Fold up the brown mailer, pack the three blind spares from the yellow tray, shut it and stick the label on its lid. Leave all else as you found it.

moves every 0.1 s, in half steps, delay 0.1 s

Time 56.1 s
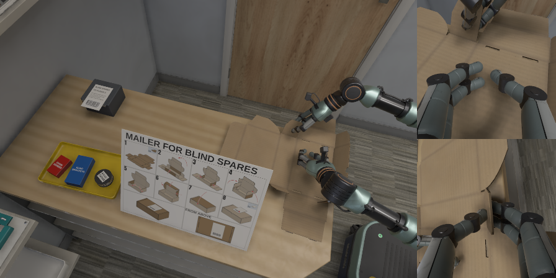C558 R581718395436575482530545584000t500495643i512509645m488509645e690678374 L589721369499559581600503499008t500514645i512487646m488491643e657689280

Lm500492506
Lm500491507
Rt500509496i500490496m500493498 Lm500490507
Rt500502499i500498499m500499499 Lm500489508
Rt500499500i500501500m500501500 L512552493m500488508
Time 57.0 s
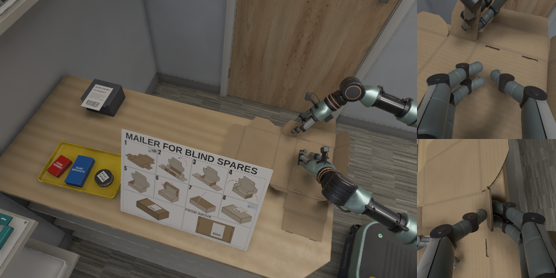C558 R581718394436575482530546584004t500491644i512513646m488512646e690678374 L589720368499559581600503499008t500514645i512487646m488491645e657689280

Rm500500499 Lm500483507
R495500504501500502500m500499500
R492494506505502507500i500499499 Lm500482507
R491490508507502512500 Lm500481507
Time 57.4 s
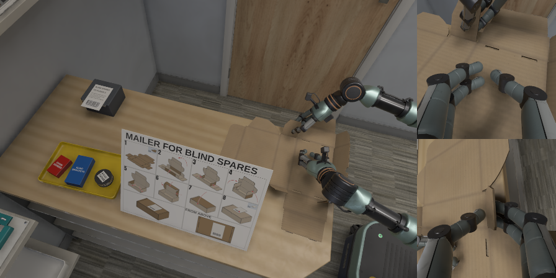C558 R581718395435574482529546584006t500490644i512514646m488513646e691679374 L589720368499559581600503499008t500514645i512487646m488490645e657689280

R489488509508504514500 Lm500480507
R490490511506504513500
Lm500479507
hold
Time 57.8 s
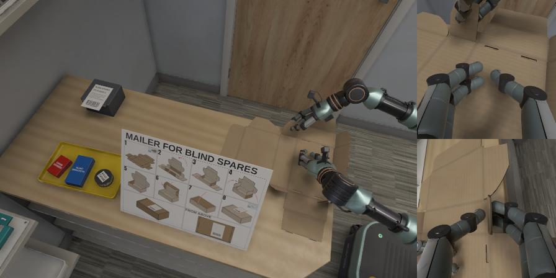C558 R579715396428569487527544586006t500490644i512514646m488513646e693682373 L590720368499559580600503499009t500514645i512487646m488489645e657689280

Lm500478507
Rt500497502i500502501m500501501
Rt500500501i500499500m500498499 Lm500477507
Rt500504499i500496499m500495499
Rt500508496i500493497m500493497
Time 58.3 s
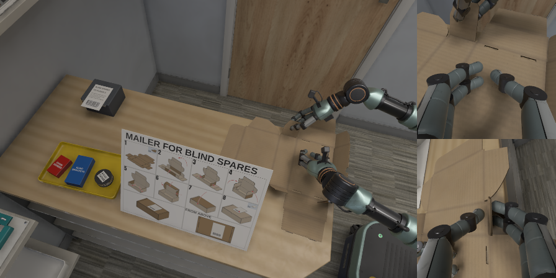C558 R579715396428569487527544586008t500488645i512514646m488513646e693682373 L590720368499559580600503499009t500514645i512487646m488489646e657689280

Ri500494498 Lm500476507
Rt500506498i500495499m500494498
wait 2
Ri500495498m500494498 Lm500475507
Rt500506498m500493498
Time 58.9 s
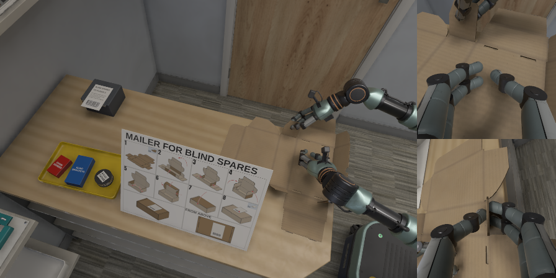C558 R579715396428569488527544586000t500494644i512510645m488509646e693682373 L590720368499559580600503499009t500514645i512487646m488488646e657689280

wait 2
Rt500506497i500494498 Lm500475507
Rm500493497 Lm500474507
hold
R495506502
R491510504
R491510504 Lm500474507
Lm500474507
hold
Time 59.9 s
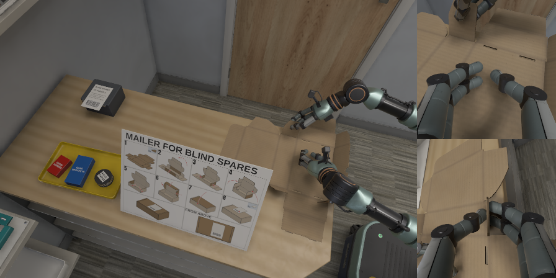C558 R579715397428568488527544586000t500494643i512510645m488509646e693681373 L590720368499559580600503499010t500514645i512487646m488487646e657690280

hold
R500502500504496498500
R507498497508494499500
R515496494512490497500
R519496494516484497500
